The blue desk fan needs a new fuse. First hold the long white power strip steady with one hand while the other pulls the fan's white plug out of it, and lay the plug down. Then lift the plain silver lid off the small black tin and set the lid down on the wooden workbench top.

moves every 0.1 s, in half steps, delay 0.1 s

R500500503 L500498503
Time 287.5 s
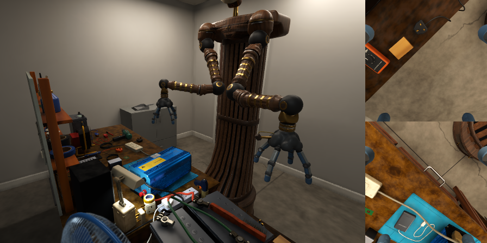C516 R464602614500600500564500424196t500390679i609500679m500609679r391500679e568538612 L608605431500600500435500576195t500610679i610500679m500390679r390500679e580535532

L499496502
L496492499
L488488496499500502500
L480480490496500502500
L472474484495500504500e497492490
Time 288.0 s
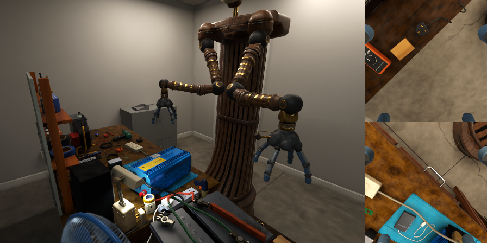C516 R464602614500600500564500424196t500390679i609500679m500609679r391500679e568538612 L606604429500600500436500576195t500610679i610500679m500390679r390500679e580534531

L463466480495502504500e500490487
R500498503 L456460475494502505500e496484485
L450452470492502507500e493480482
L442446467492502507500e493478480
L434436465492502507500e491476478
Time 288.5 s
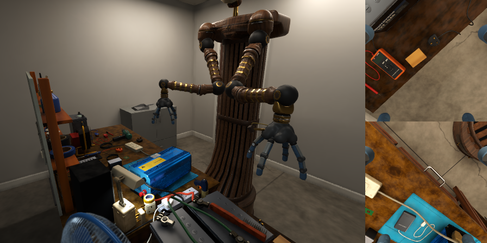C516 R464602614500600500564500424196t500390679i609500679m500609679r391500679e568538612 L594594421495600494437501577195t500610679i610500679m500390679r390500679e578531529

L428430466491502508500e490474477
L422424467490502510500e488472479
L418416466490504510500e488466476
L414410468491504508500e489464474
L412402471491504508500e489462472
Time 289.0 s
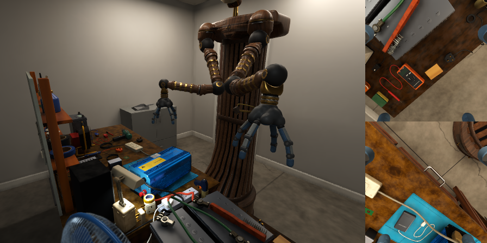C516 R464602614500600500564500424196t500390679i609500679m500609679r391500679e568538612 L570571409487598486438503579195t500610679i610500679m500390679r390500679e574522522

L409398474490504510500e488460473
L406394479490506510500e489458474
L405390486491506508500e489456474
L406388492491506508500e489454474
L407386497491506508500e489452474
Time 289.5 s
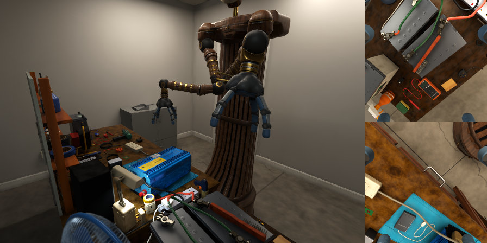C516 R464602614500600500564500424196t500390679i609500679m500609679r391500679e568538612 L546545403480596479441506581195t500610679i610500679m500390679r390500679e571513517

L408386506492506507500e489450474
L410388513494506505500e492448474
L412392517494506505500e495448476
L416398522492506504500e494448475
L417406528493508502500e494448478
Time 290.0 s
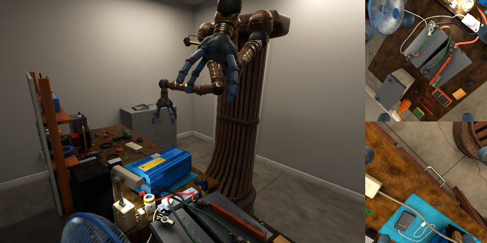C516 R464602614500600500564500424196t500390679i609500679m500609679r391500679e569538612 L520515405475593474445509583195t500610679i610500679m500390679r390500679e569500511

L418416533495510504500e493448480
L418428536495512504500e496452482
L419442542496514502500e499454482
L422454544499516502500e504454481
L426468545500518503500e503458482
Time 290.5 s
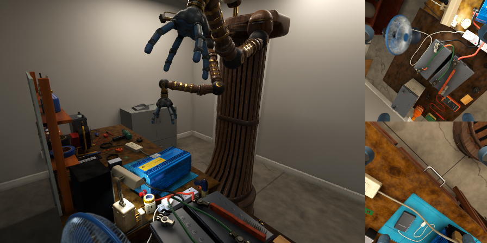C516 R464602614500600500564500424196t500390679i609500679m500609679r391500679e569538612 L495494415472592472455513589195t500610679i610500679m500390679r390500679e567486505

L432480544500516503500e501462486
L438490546502516501500e502464487
L446498545506514499500e501460488
L455502544507512498500e503460490
L463508540507510498500e506462489
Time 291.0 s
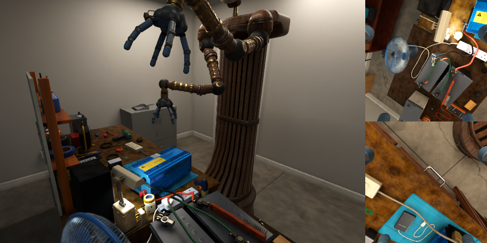C516 R464602614500600500564500424196t500390679i609500679m500609679r391500679e569538612 L478493426471593479468512594195t500610679i610500679m500390679r390500679e568477501

L474514535508508499500e507466488
L480520533510506497500e502466491
L488520526511504496500e501464496
L495522524511502496500e500464493
L500522520509500494500e504466495
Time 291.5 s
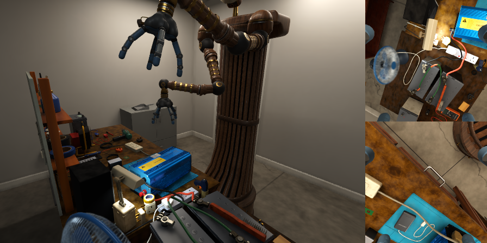C516 R464602614500600500564500424196t500390679i609500679m500609679r391500679e569538612 L473498433475596487472506596195t500610679i610500679m500390679r390500679e570471499

L506522515509498494500e501466496
L509522512509496494500e498468499
L513522510508494496500e498474496
L516518505508494496500e500472497
L519518502508494496500e493474500
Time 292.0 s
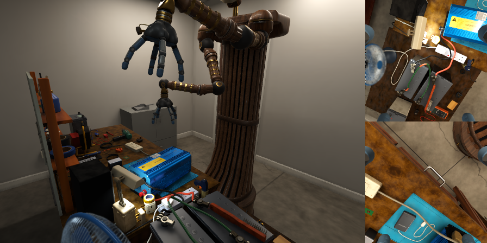C516 R464602614500600500564500424196t500390679i609500679m500609679r391500679e569538612 L475505435481598493468500595195t500610679i610500679m500390679r390500679e573464496

L520516500508494496500e490478503
L520514500506494495500e491480506
L521512498505492496500e492480501
L518508499505492496500e494478505
L518508499505492496500e490480507
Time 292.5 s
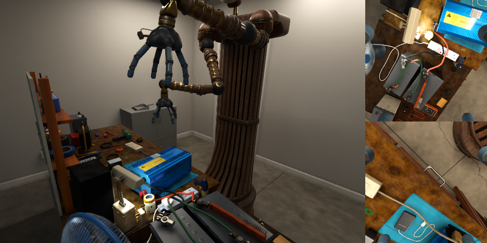C516 R464602614500600500564500424196t500390679i609500679m500609679r391500679e569538612 L481510434485599499461495592195t500610679i610500679m500390679r390500679e576459495

L518506499504494498500e489486504
L517502498503494500500e490488503
L514504498501494498500e488488506
L512504501501496498500
L510500503501498498500
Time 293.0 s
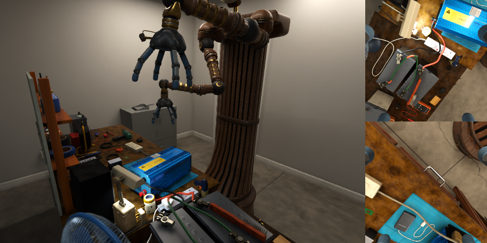C516 R464602614500600500564500424196t500390679i609500679m500609679r391500679e569537612 L485512432487599501456494589195t500610679i610500679m500390679r390500679e578457494

L508500503501498498500
hold
hold
hold
hold
hold
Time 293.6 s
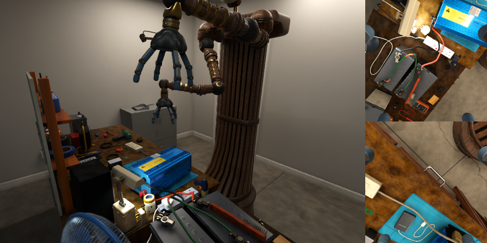C516 R464602614500600500564500424196t500390679i609500679m500609679r391500679e569537612 L485512431488599501455493589195t500610679i610500679m500390679r390500679e577457494

L504496508
L504496511
L504496511
hold
hold
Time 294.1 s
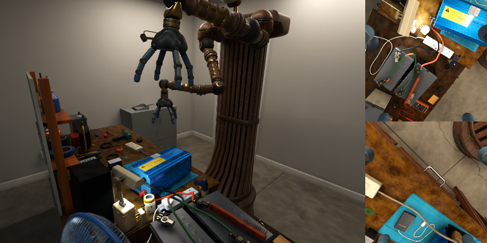C516 R464602614500600500564500424196t500390679i609500679m500609679r391500679e569537612 L486512432488599501455493589195t500610679i610500679m500390679r390500679e579457493

hold
Rt500505502i497500501m500497501r503500501
Rt500536511i487501506m500487506r513501506
Rt500576510i460503512m499460512r540502512
Rt500604493i435505510m499435510r565503510
Rt500599471i437504505m499437505r563503505
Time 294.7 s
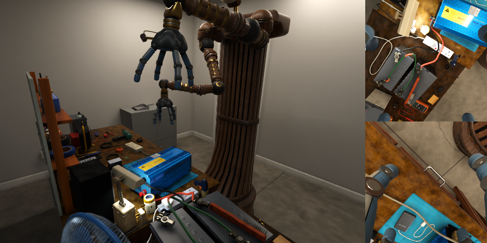C516 R464602614500600500564500424121t500446691i586502688m500586688r414501688e569537612 L486512432488599501455493589195t500610679i610500679m500390679r390500679e579457493

Rt500561473i460502500m500460500r540502500
Rt500525485
Rt500507495i498500499m500499499r501500499
Rt500497502i495499493m500496493r504499493
Rt500489508i493497474m501493474r507497474
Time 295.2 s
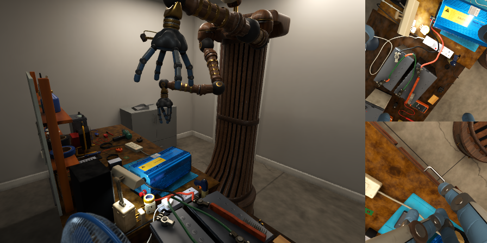C516 R464602614500600500564500424000t500525663i534505689m499535689r465504689e569537612 L486512432488599501455493589195t500610679i610500679m500390679r390500679e579457493

Rt500483511i494496452m501493452r507497452
Rt500479513i505496452m501503452r496497452
Rt500478514i511498470m501499461r490499470
Rt500489506m500503487
Ri504500496m500504496r495500496
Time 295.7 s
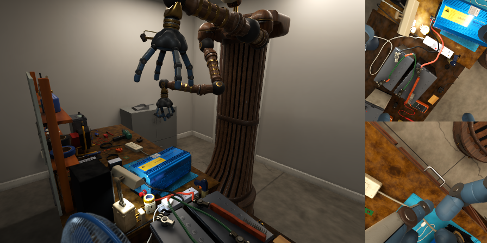C516 R464602614500600500564500424009t500503677i532500635m500531635r469500635e569537612 L486512432488599501455493589195t500610679i610500679m500390679r390500679e579457493

Rt500498501m500502498
R503494492498504499500 Lt500495500i495500500m500505500r505500500
R510482473497512498500 Lt500489500i489500500m500511500r511500500
R516468449498520496500 Lt500489500i488500500m500512500r512500500
R522456427496526495500e502448447 Lt500491500i489500500m500511500r511500500
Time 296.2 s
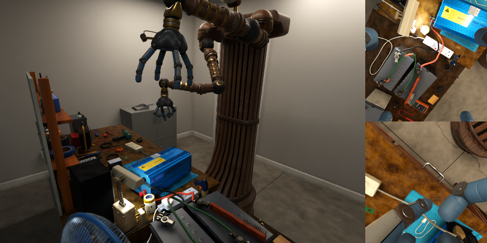C516 R466599609501600499559498420014t500500679i534500632m500534632r466500632e569536610 L486512432488599501455493589183t500602679i601500679m500399679r399500679e579457493

R525448414495532494500e504436438 Lt500494500i489500500m500511500r511500500
R526446409493534492500e503432442 Lt500495500i489500500m500511500r511500500
R525446411493532492500e504430448 L501496506t500494500i489500500m500511500r511500500
R525446414493532492500e503430452 Lt500493500i489500500m500511500r511500500
R525446414493534492500e505432456 Lt500492500i489500500m500511500r511500500
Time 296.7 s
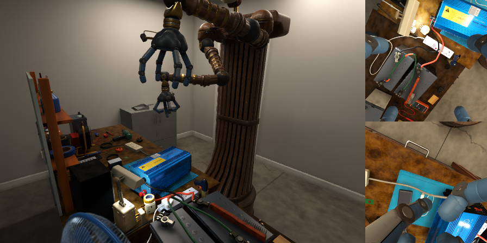C516 R473585584506600493532491406014t500500679i534500632m500534632r466500632e572519595 L486512432488599501455493589156t500591679i585500679m500415679r415500679e579457493

R526446412493534492500e506432462 Lt500492500i488500500m500511500r512500500
R526446412494532491500e506432465 Lt500491500i488500500m500512500r512500500
R527446410493532492500e507432468 Lt500491500i488500500m500512500r512500500
R525448411493534492500e506436472 Lt500491500i488500500m500512500r512500500
R526448412493534492500e505438476 Lt500491500i488500500m500512500r512500500
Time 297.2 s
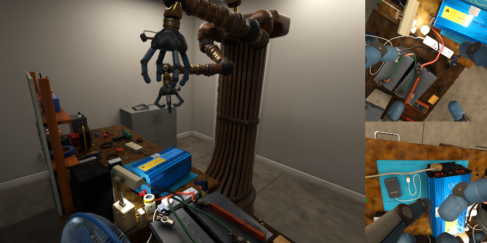C516 R480570558510598484499484401014t500500679i534500632m500534632r466500632e576500586 L486512432488599501455493589124t500577679i567500679m500433679r433500679e579457493

R526446412495532494500e506438479 Lt500490500i488500500m500512500r512500500
R528444413495532494500e504440481 Lt500488500i488500500m500512500r512500500
R526446412493534492500e505444484 Lt500488500i487500500m500513500r513500500
R526448412493534492500e502448487 L501498506t500488500i487500500m500513500r513500500
R526446412492532494500e501448488 Lt500487500i494500500m500506500r506500500
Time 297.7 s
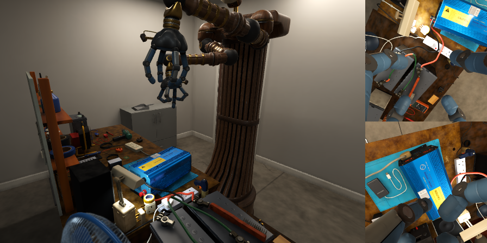C516 R487556533510597477466481408014t500500679i534500632m500534632r466500632e580483580 L486512432488599501455493589089t500560679i549500679m500451679r451500679e579457493

R528446413492532494500e498450489 Lt500487500i494500500m500506500r506500500
R528446413493534492500e499456492 Lt500487500
R526444412492534494500e496458492 Lt500492497i484500495m500516495r516500495
R526444412492534494500e493458492 Lt500498500i499500500m500501500r501500500
R528446413493534492500 Lt500499500
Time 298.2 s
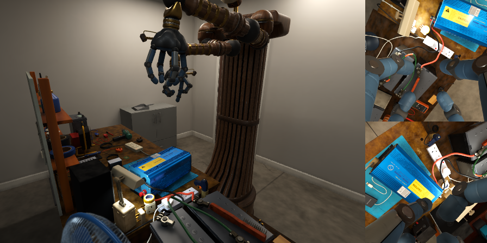C516 R495541507508595468438480424014t500500679i534500632m500534632r466500632e582469578 L486512432488599501455493589057t500541678i535500677m500465677r465500677e578457493

R528446413493532492500 Lm500494502
R525446414492532494500
R525446414492534494500e478470493 Li501500500r499500500
R528446413490534493500e474470491
R528446413490534493500e469478492
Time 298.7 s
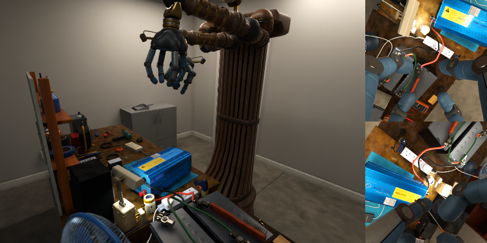C516 R502525478502592461414482452014t500500679i534500632m500534632r466500632e579457577 L486512432488599501455493589062t500541679i541500679m500460679r459500679e578457493

R528448413492534494500e460486490
R523448422492530494500e454484488
R519466444494522495500e456494492
R510478467495514496500e464496495
hold
